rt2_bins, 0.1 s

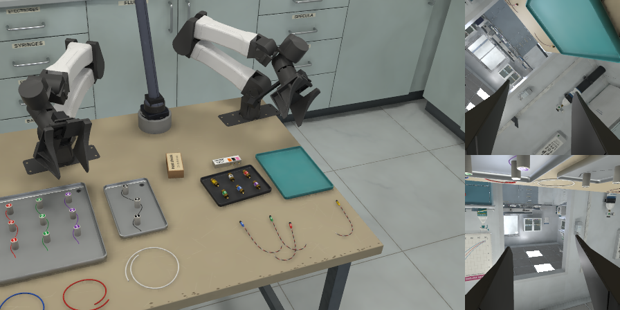R 271 -321 116, 94 21 -27, -27 93 -23, 75. L 274 304 111, 93 -14 -34, -10 79 -61, 75. Camera 1390 -555 991, -69 42 -59, 47 88 7

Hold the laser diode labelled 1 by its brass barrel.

0 128 128 128 128 128 128 23 128 128 128 128 128 128 38
